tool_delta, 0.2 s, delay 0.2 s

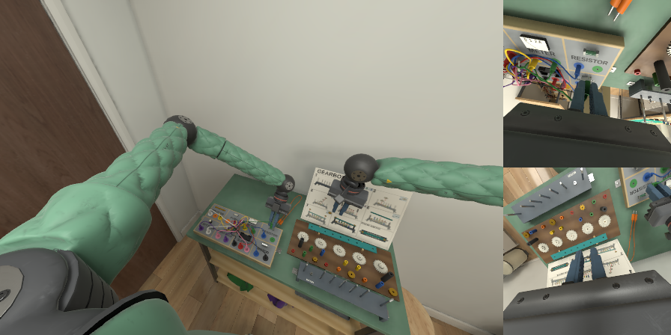R 327 530 392, 0 100 1, -82 0 57, 14. L 96 725 457, -29 80 -52, 87 0 -49, 10. Camera 826, 0 63 78, 100 0 0

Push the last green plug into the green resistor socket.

R500500500 L498505504500496500490
